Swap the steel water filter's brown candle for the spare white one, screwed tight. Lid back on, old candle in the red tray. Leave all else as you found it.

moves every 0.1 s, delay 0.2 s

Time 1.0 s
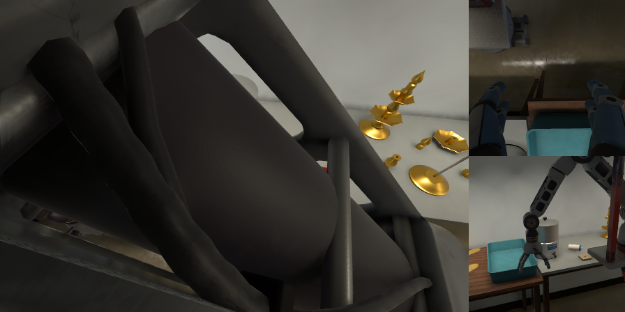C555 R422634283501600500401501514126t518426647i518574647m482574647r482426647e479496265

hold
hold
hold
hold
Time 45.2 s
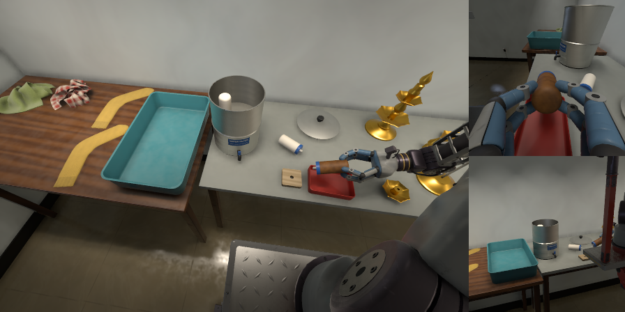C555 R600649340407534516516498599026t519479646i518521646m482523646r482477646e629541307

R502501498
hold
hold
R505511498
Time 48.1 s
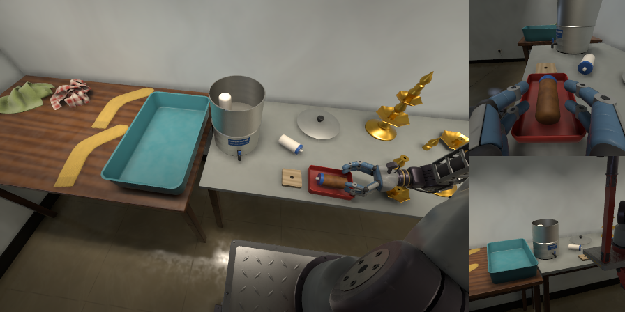C555 R609661337408535518520501598060t518462646i518538646m482542646r482457646e634550304

R479486536475495481500
R471494542474496476500m500499500r500501500
R468497543476498473500
R465500543479501471500
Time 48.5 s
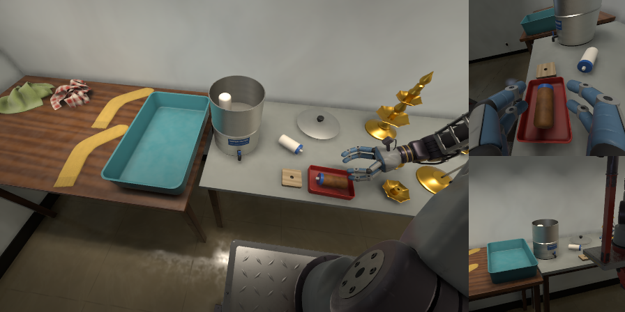C555 R604652349418557498516527595064t518460647i518540646m482541647r482459647e617534316

R462502543482503469500
R460503543487505467500
R457504544491507466500
R455505544497508466500
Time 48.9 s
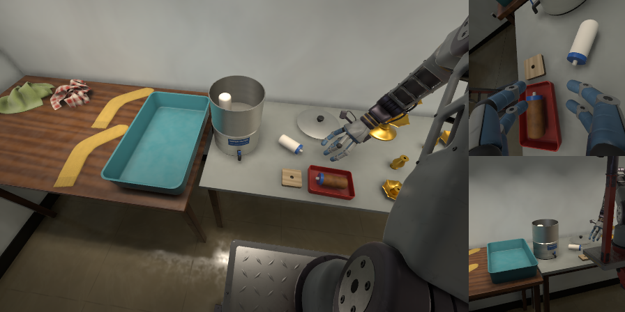C555 R590654367450583477534544583064t518460647i518540646m482541647r482459647e591526330

R454507543502508467500
R457506538507507472500
R462507532509506477500
R472505522508504485500
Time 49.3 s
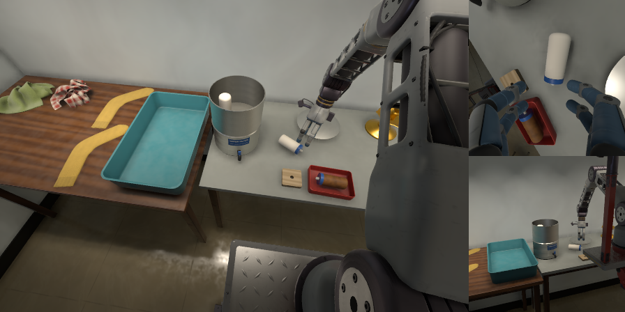C555 R570657387496598479561519577064t518460647i518540646m482541647r482459647e563525338

R482504514506503491500
R491502507504502495500
R494502504
R498501501501500499500
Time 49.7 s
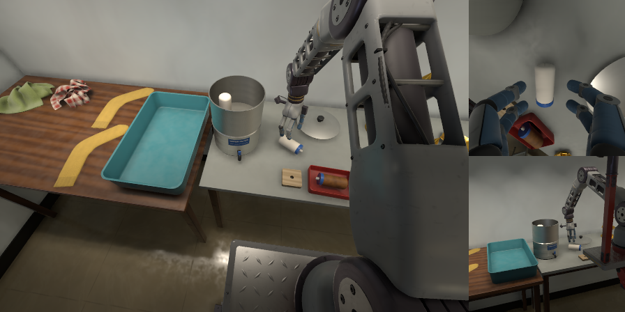C555 R562659394511599487567502575064t518460647i518540646m482541647r482459647e552526339

hold
hold
hold
R501511496500501500500
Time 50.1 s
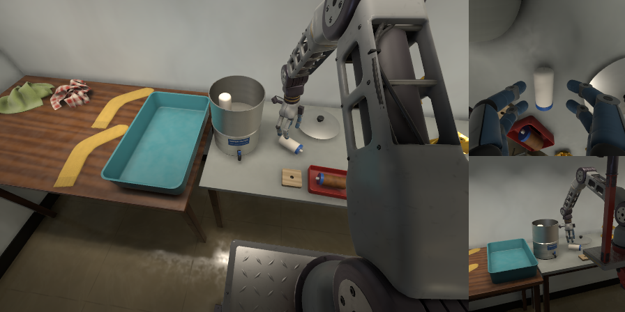C555 R561659395513599489567500575064t518460647i518540646m482541647r482459647e551526339

R501522492500502500500
R502528491500502500500
R502526492
R502522495500501500500
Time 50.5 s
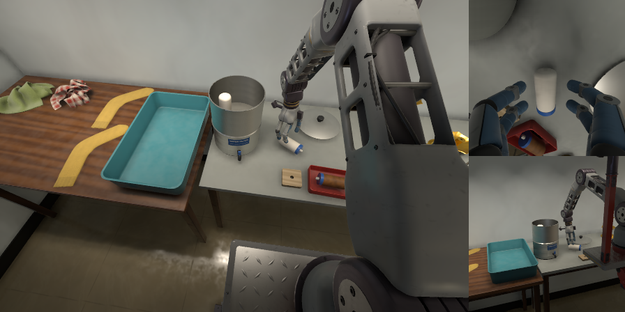C555 R561666392512599488568500573064t518460647i518540646m482541647r482459647e552530341

R502516497
R502510499
R501505499
hold
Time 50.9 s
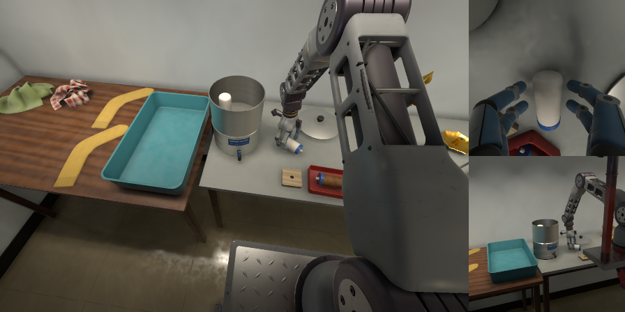C555 R562674391512599488569500572064t518460647i518540646m482541647r482459647e552535343

R500501500
hold
hold
R500502501t500502500i500498501m500498500r500502500
R500503501t500505500i500495501m500495500r500505500
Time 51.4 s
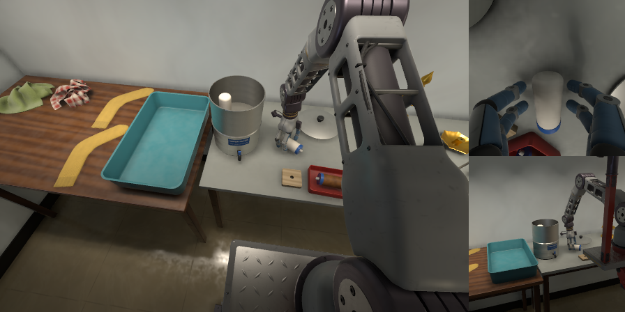C555 R562675391512599488569500572064t518460647i518540646m482541647r482459647e553535343

R500503501i500495500
Rt500505500i500495500m500495500r500505500
R500501501t500505500i500495500m500495500r500505500
Rt500506500i500495500m500495500r500505500
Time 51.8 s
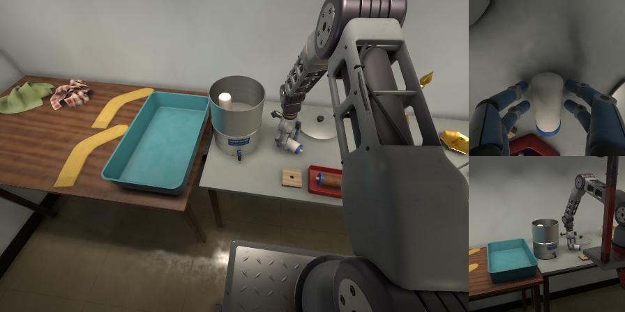C555 R562676391512599488569500572055t518465647i518535647m482536647r482464647e553536343

Rt500506500i500495500m500495500r500505500
Rt500506500i500495500m500495500r500505500
Rt500506500i500495500m500495500r500505500
Rt500501500i500499500m500499500r500505500
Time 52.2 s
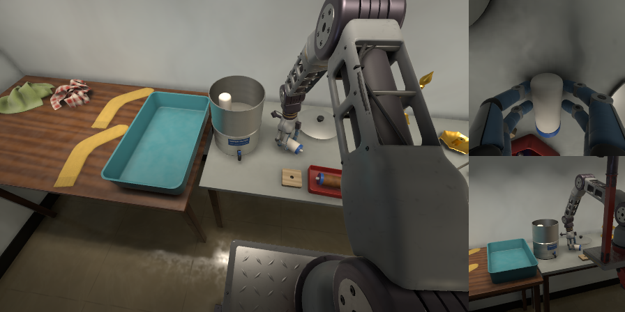C555 R562676391512599488569500573043t518471647i518530647m482531647r482470647e553537343

Rt500512496i500484496m500484496r500515496
Rt500523491i500468488m500468488r500530489
Rt500532486i500456479m500456479r500541480
R500498500t500530487m500457480
R500487500
